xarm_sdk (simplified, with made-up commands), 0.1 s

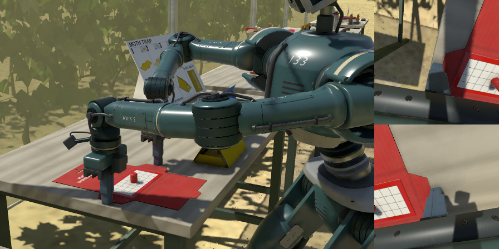R 374 -217 12, -1 -1 -100, -63 -78 1, 0. L 536 -16 12, 0 0 -100, -62 -78 0, 0. Base. Camera 619 964 503, -25 -92 -30, -97 26 2
right.set_servo_cartesian([374.3, -217.2, 12.1, 179.2, 0.0, -39.0])
right.set_gripper_position(0)
left.set_servo_cartesian([535.5, -16.1, 12.1, -179.9, -0.3, -38.5])
left.set_gripper_position(0)
base.move(0.0, 0.0, 0.0)

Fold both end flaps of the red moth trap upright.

right.set_servo_cartesian([376.5, -213.8, 18.1, 179.6, 0.1, -39.0])
left.set_servo_cartesian([532.7, -20.1, 18.1, -180.4, -0.3, -38.6])
left.set_gripper_position(1)
base.move(-0.1, -0.1, 0.0)
